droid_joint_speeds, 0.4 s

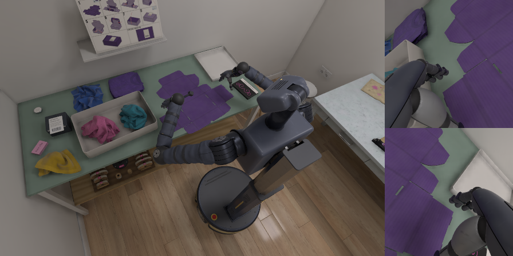R joints 46 34 -41 97 39 -85 31, 594 -197 915, -12 -1 -99, 98 13 -12, 96, tips 15 -12 123, 21 106 124, 4 106 125, -13 107 122, -28 104 102. L joints 39 43 -39 109 36 -90 48, 546 242 909, -12 -1 -99, -98 -13 12, 96, tips 15 12 123, 21 -106 124, 4 -106 125, -13 -107 122, -28 -104 102. Torso joints 703. Base. Camera -191 564 2001, 44 -29 -85, -47 -88 6

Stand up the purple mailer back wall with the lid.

[-0.01, -0.25, -0.12, -0.63, -0.15, 0.47, -0.24, 0.00, 0.000, 0.000, 0.000, 0.000, 0.000, 0.000, 0.000, 0.000, 0.000, 0.000, 0.000, 0.000, 0.000, 0.000, 0.000, -0.14, -0.17, -0.04, -0.40, -0.24, 0.35, -0.10, 0.00, 0.000, 0.000, 0.000, 0.000, 0.000, 0.000, 0.000, 0.000, 0.000, 0.000, 0.000, 0.000, 0.000, 0.000, 0.000, 0.001, 0.000, 0.000, 0.000]
